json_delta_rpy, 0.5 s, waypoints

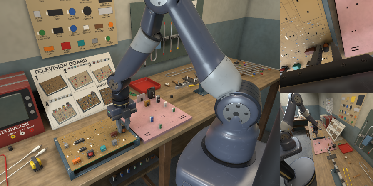R 457 81 43, 0 0 -100, -28 -96 0, 26. Base. Camera -31 540 564, 57 -67 -47, -78 -63 -4

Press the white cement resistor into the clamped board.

{"arm": {"position": {"x": 0.3, "y": -3.5, "z": 34.1}}}
